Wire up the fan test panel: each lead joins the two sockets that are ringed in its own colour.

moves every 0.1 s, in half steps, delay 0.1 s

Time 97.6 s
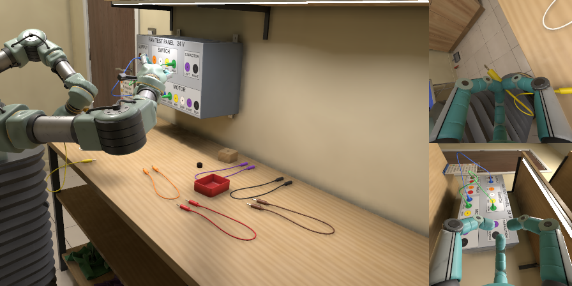C519 R450545562485487598548413496024t500480633i517510633m482510633e455561434 L361611573443576530572529563000t500510633i504498630m492494633e341532587

R388512491514462411500
R395526485512462412500
R402540482508460413500e503482519
R412552479507460414500e503484521
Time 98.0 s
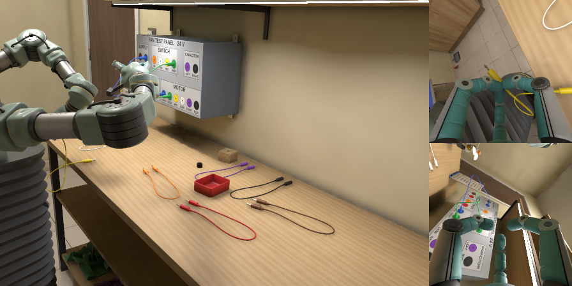C519 R430548561458495591498400494024t500480633i517510633m482510633e456558437 L361611573443576530572529563000t500510633i504498630m492494633e341532587

R425564475502462414500e503486519
R438572473500464415500
R453578472499464416500
R468582471497464417500
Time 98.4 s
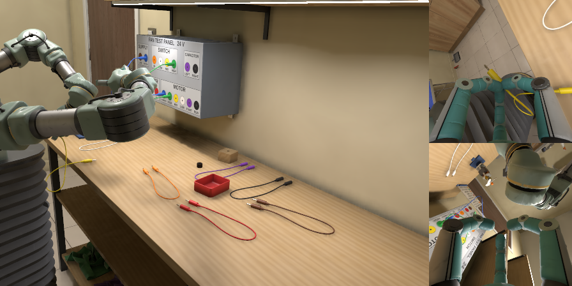C519 R417560556443519580453413487024t500480633i517510633m482510633e456555439 L361611573443576530572529563000t500510633i504498630m492494633e341532587

R483584470496466419500e502486517
R498584470494468420500e501486520
R513580471493472423500e501488515
R524574472491474424500e499482516
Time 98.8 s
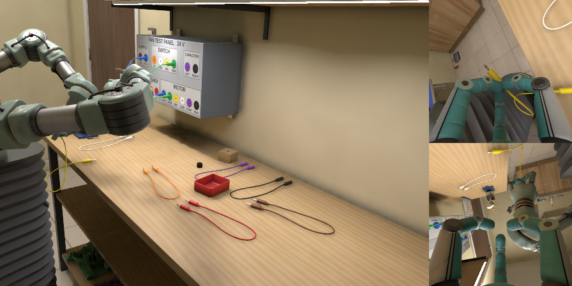C519 R415575551444548567422442476024t500480633i517510633m482510633e456552442 L361611573443576530572529563000t500510633i504498630m492494633e341532587

R536568473490476425500e499482516
R546560475489478428500e499482516
R554550478488482430500e498480514
R559542480488484435500e498482514
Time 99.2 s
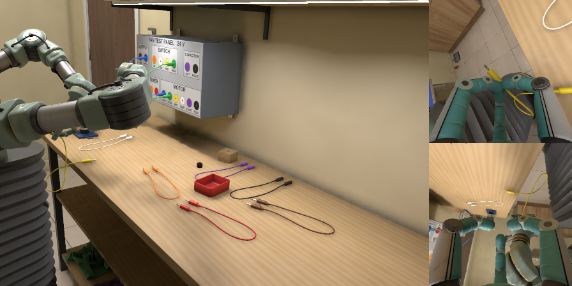C519 R422588546461573557409478466024t500480633i517510633m482510633e456549443 L361611573443576530572529563000t500510633i504498630m492494633e341532587

R564532481489486436500e498484514
R565524483488488439500e499484512
R568514484490490443500e497484513
R566508485489492445500e497484513
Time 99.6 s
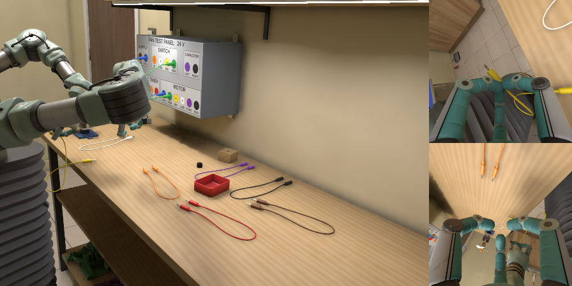C519 R434594543486586549409509459024t500480633i517510633m482510633e455547445 L361611573443576530572529563000t500510633i504498630m492494633e341532587

R564500486490494449500e497486508
R561494488489496452500e499488512
R558488491491496455500
R554486491492498457500
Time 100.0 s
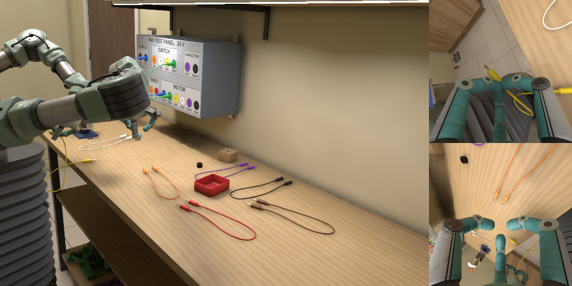C519 R446595541510589544417532454024t500480633i517510633m482510633e455544446 L361611573443576530572529563000t500510633i504498630m492494633e341532587

R550484493494498461500
R545482491494500465500e499492507
R539478494496500469500e499494507
R535478494495500471500e500496509
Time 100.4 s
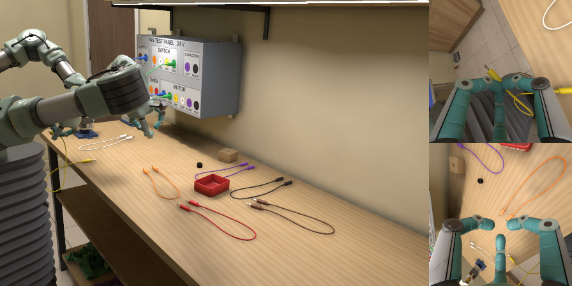C519 R456593539529587540426547452024t500480633i517510633m482510633e454542447 L361611573443576530572529563000t500510633i504498630m492494633e341532587

R529480495497500475500
R525480497497500479500
R521482497498502483500
R516484496497502486500
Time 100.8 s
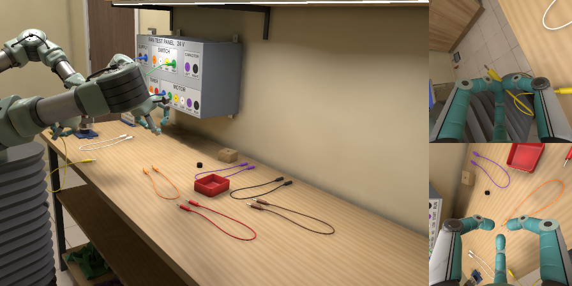C519 R462590538541583538434556450024t500480633i517510633m482510633e454541447 L361611573443576530572529563000t500510633i504498630m492494633e341532587

R512488496498502487500
hold
R502494499500500496500
hold
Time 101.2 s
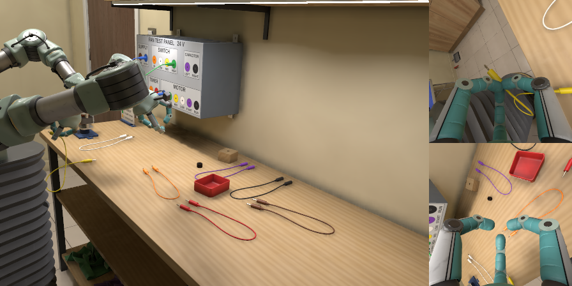C519 R464588538547580537437560450024t500480633i517510633m482510633e453540448 L361611573443576530572529563000t500510633i504498630m492494633e341532587

hold
hold
R479500506 L489498514
R458504514 L480498532
R427510525500502500500 L467498554
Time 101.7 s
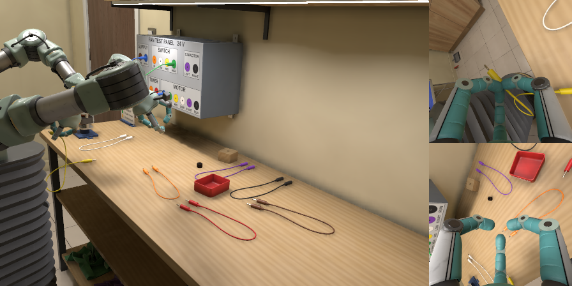C519 R463588538547580537437560451024t500480633i517510633m482510633e453539448 L360611574443576530572529563000t500510633i504498630m492494633e341532587

R405512534 L458498572
R386516541500504500500 L448498588
R375520546500504500500 L442498600
R369522547500504500500 L441498605
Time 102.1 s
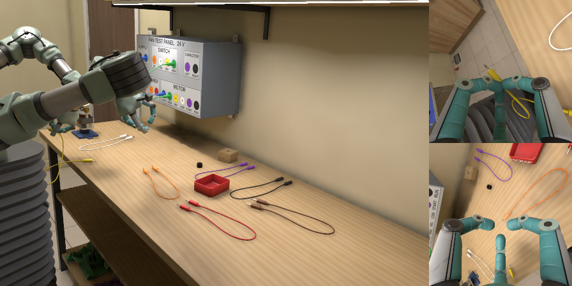C519 R448591544548580537436560452024t500480633i517510633m482510633e453535459 L354611587443576530572529563000t500510633i504498630m492494633e334530593

R367522548500504500500 L441498603
R367522546500506500500 L450496589
R366524544500506500500 L459496570
R364524541500506500500e426480657 L471496550
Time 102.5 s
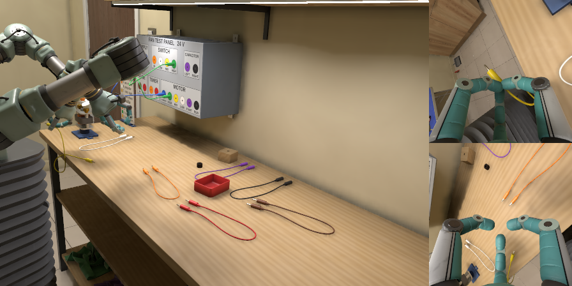C519 R426595553549580535435560454024t500480633i517510633m482510633e448529483 L345611604443576530572530563000t500510633i504498630m492494633e322528599

R365528538500506500500e416488651 L478498533
R364530532 L487498518
R366534526501506502500
R367540519
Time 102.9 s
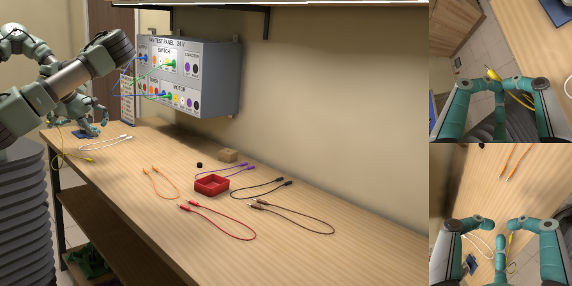C519 R403600559551579533434561456024t500480633i517510633m482510633e434526510 L341612610443576530572530563000t500510633i504498630m492494633e317528601

R371548515501506502500
R386568514
R410584516500504500500
R451592518
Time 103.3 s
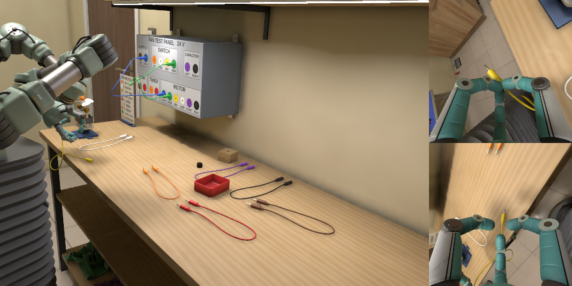C519 R382610562551580532432561458024t500480633i517510633m482510633e416530531 L341611610443576530572529563000t500510633i504498630m492494633e317528601

R488584517
R511564513
R514544506
R510524502 L501496497
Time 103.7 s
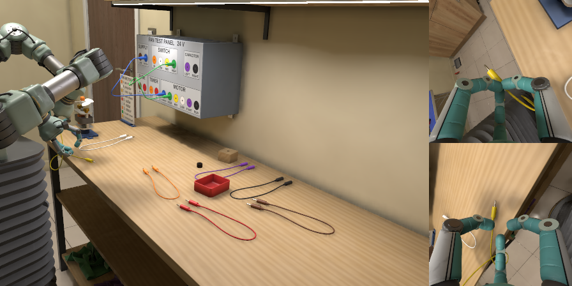C519 R379623565552580531432561458024t500480633i517510633m482510633e409541541 L341612610443576530572529563000t500510633i504498630m492494633e317528601

hold
hold
hold
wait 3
R501496497 L503498496
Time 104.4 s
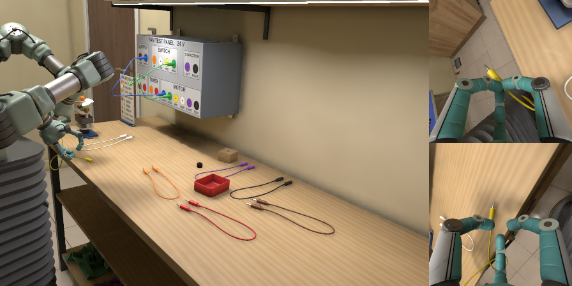C519 R380626566551580532432560458024t500480633i517510633m482510633e410544541 L341611610443576530572529563000t500510633i504498630m492494633e317528601

hold
hold
R501498497
L501496497
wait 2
L505484506499508498500
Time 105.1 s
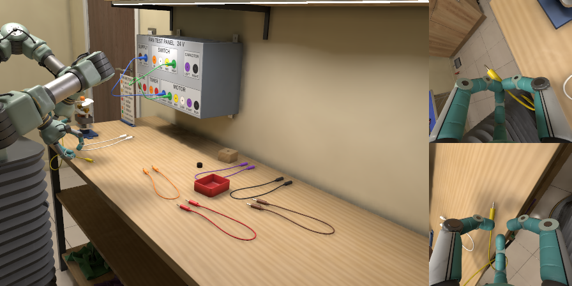C519 R380626566552580532432560458024t500480633i517510633m482510633e410544541 L342611610443576530572529563000t500510633i504498630m492494633e317528601

L510472515500518496500
L514460524499530494500
L513456527498538492500
L513456527498544492500
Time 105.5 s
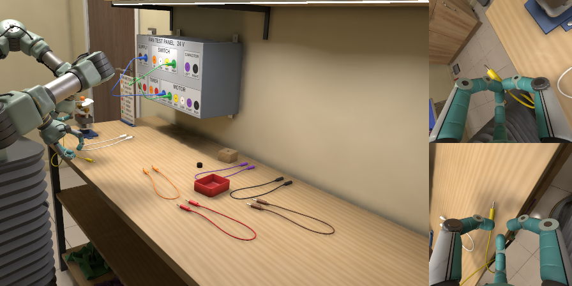C519 R380626566551580532432560458024t500480633i517510633m482510633e410544541 L344607613448578536579528554000t500510633i504498630m492494633e315525600

L512460525498546492500
L513464522496546493500
L512464521494544492500
L512466521494544492500
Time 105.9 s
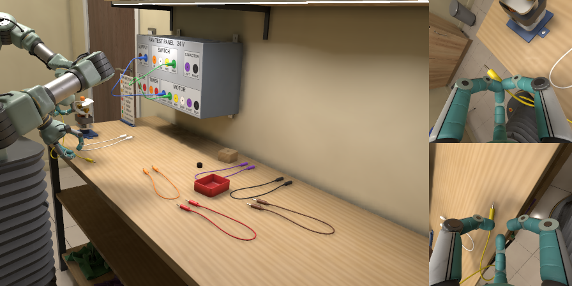C519 R380626566552580532432560458024t500480633i517510633m482510633e410544541 L346601618463581546592525531000t500510633i504498630m492494633e308519599

L510466520494544492500
L510468520495546494500
R500496500500502500500 L509468518493546495500
R496488511500510500500 L510468520493546495500
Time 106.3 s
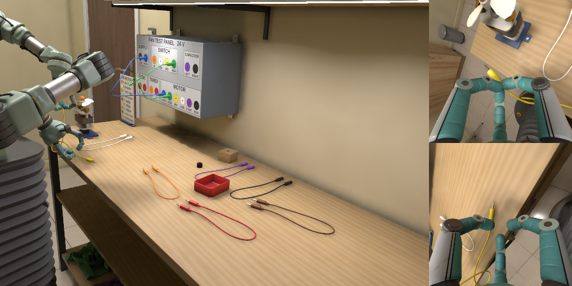C519 R380626566552580532432560458024t500480633i517510633m482510633e410544541 L349596622479584550598522505000t500510633i504498630m492494633e299516600

R495478525500518500500 L510468520493544495500
R493470535500530500500 L511468522493544495500
R493468539500538500500 L511466522491544495500
R492470538500544500500 L512466523492546497500
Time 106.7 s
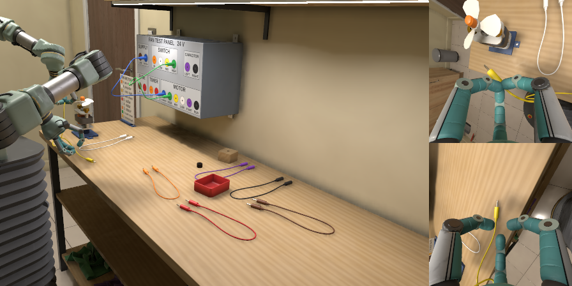C519 R380622570555580525428560466024t500480633i517510633m482510633e408543542 L351591626495587550596518478000t500510633i504498630m492494633e289516601

R492470538500546500500 L512464523492546497500
R493472535500546500500 L512462525493546499500
R495474536502546499500 L513460527491544500500
R498478537502544499500 L516458528491542500500
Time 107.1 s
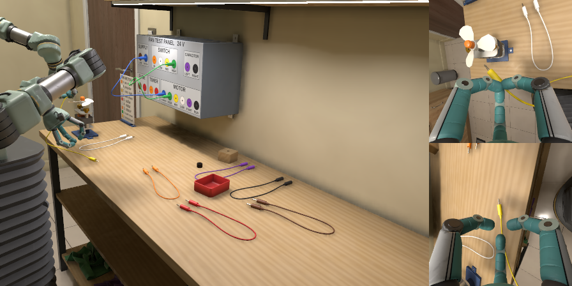C519 R379618576560580509421560487024t500480633i517510633m482510633e402542544 L353586630509589545587515452000t500510633i504498630m492494633e280517602

R502484539502546499500 L516458528491540500500
R509498540501544502500 L514462524494532501500
R516514537501544502500 L512470519496522500500
R523534524500534500500 L508480512498512501500
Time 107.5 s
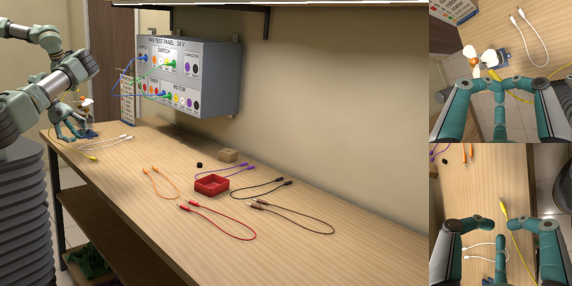C519 R379616583560580494421560508024t500480633i517510633m482510633e396543547 L356579635518591537574513434000t500510633i504498630m492494633e276519603

R525546510502522499500
R521546498502510499500
R517536494
R511520495
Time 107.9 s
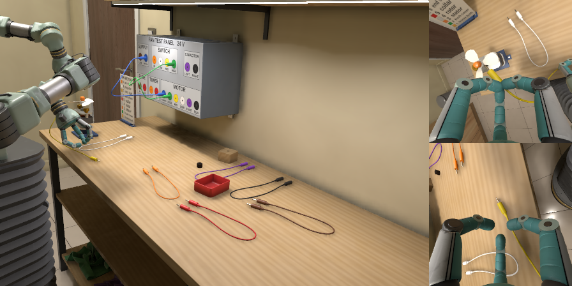C519 R383624585559580486423560519024t500480633i517510633m482510633e396550549 L357578636519591536572512431000t500510633i504498630m492494633e276519603

R504508496500500500500
hold
hold
R509508496500510500500
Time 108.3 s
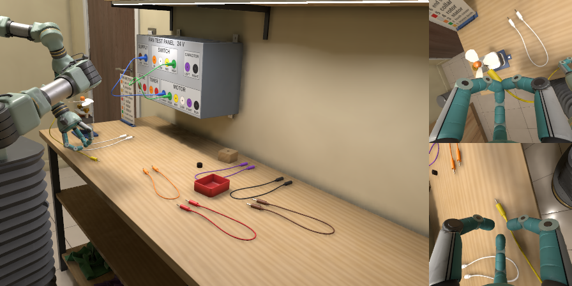C519 R384626585559580486423560519024t500480633i517510633m482510633e397552549 L357578636519591536572513431000t500510633i504498630m492494633e276519603

R517518494500518500500
R523528493500530500500
R524532490500536500500
R524532490500534500500
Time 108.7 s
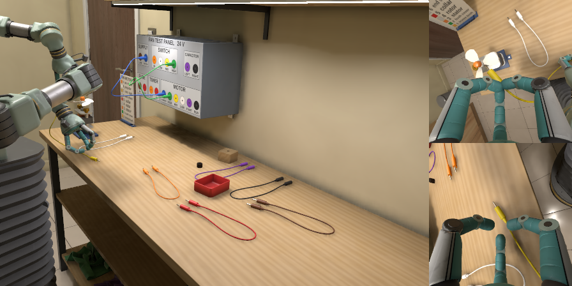C519 R386629584557580479425561527024t500480633i517510633m482510633e398554549 L357578636519591536572513431000t500510633i504498630m492494633e276519603

R523532488500528500500
R521526488
R514520488502508499500t500504500i496498500m504498500
R510512493t500505500i496497500m505497500
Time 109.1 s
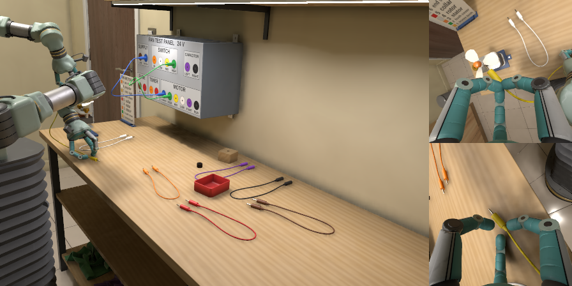C519 R390635582553580471430561538024t500480633i517510633m483510633e400560550 L357578636519591536572513431000t500510633i504498630m492494633e276519603

Rt500505500i496497500
Rt500504500i496497500m505497500
R501500497t500504500i495498500m505497500
Rt500504500i495498500m505497500
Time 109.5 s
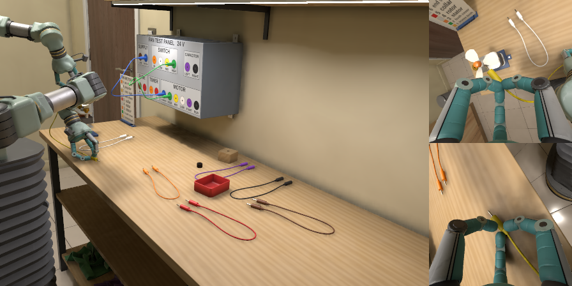C519 R390636582553580471431561539011t500487633i512506633m488507633e401561549 L357578636519591536572513431000t500510633i504498630m492494633e276519603

Rt500500499i499500499m501500499
Rt500503497i494497495m506497495
Rt500506495i489494491m511494490
R501492497t500508495i488494491m512494490
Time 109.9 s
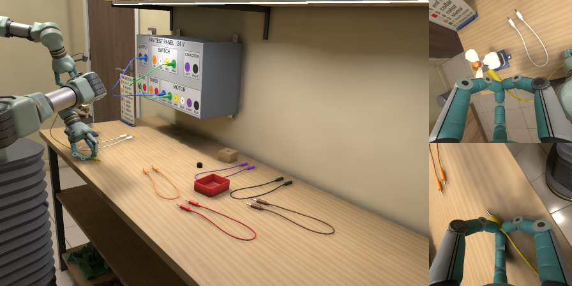C519 R391636582553580471431561539007t500489631i510505632m490505632e401561549 L357578636519591536572513431000t500510633i504498630m492494633e276519603

R500486496t500506497m512494490 L501494497
R500474496t500505499i488495492m513494491 L502482499502502499500
R500466496t500505498i488495491 L505464502502506499500
R501450497i488494491m513494490 L516442501505512497500
